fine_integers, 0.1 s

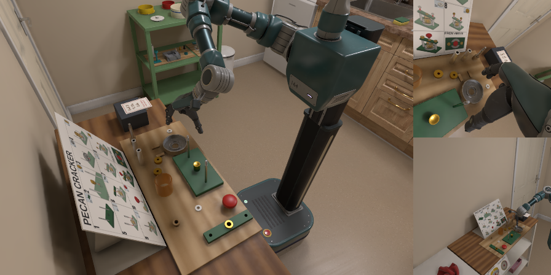R 507 -75 176, 0 1 -100, 63 -77 -1, 96, tips 15 -12 123, 24 106 124, 7 106 125, -10 40 66, -21 39 60. Base. Camera 728 528 746, -32 -64 -70, -90 44 2
50655,-7469,17616,-29501,-10545,-122,9600,1485,-1221,12297,2351,10574,12398,661,10598,12519,-1017,4046,6627,-2144,3855,5957,0,0,0

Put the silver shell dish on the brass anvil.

50884,-9015,17566,-28558,-13059,-197,9600,1482,-1250,12317,2343,10628,12413,657,10618,12516,-1030,4060,6559,-2062,3864,5898,-12,7,3
